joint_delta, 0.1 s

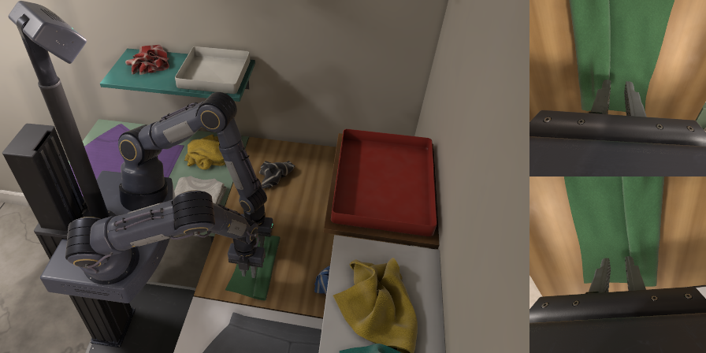R joints -13 67 10 96 -56 35 -18, 448 -14 793, 3 0 -100, 100 -5 3, 22. L joints -19 61 -15 102 -21 20 -63, 455 111 793, 3 0 -100, -100 6 -3, 20. Torso joints 569. Base. Camera 681 -927 2154, -13 70 -70, 99 16 -2

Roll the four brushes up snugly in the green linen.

R471497474530478470548500 L482500483535496457517500 B500500500
